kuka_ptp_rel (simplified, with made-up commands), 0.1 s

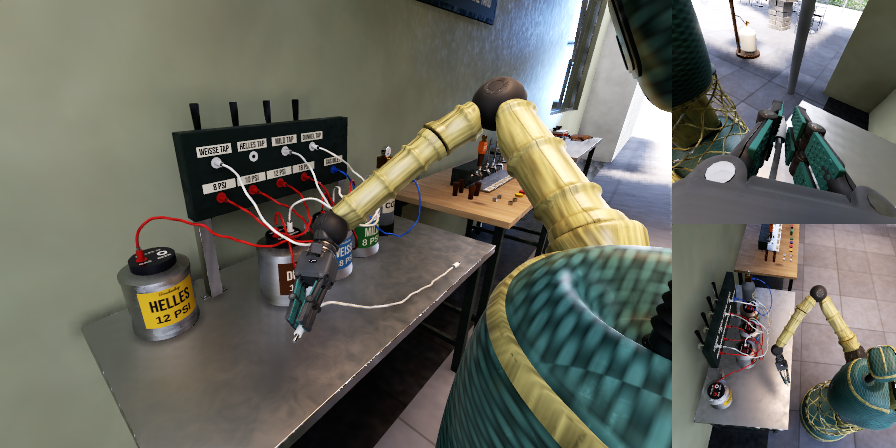R joints 130 33 38 119 14 -50 72, 525 22 207, -48 75 -46, 87 47 -14, 14. Torso joints 500. Base. Camera 81 315 638, 69 -60 -39, -66 -75 0

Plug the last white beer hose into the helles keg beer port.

PTP_REL {A1 2.02, A2 -3.29, A3 1.26, A4 -3.16, A5 -1.58, A6 -5.98, A7 1.05}
GRIP(0.5)
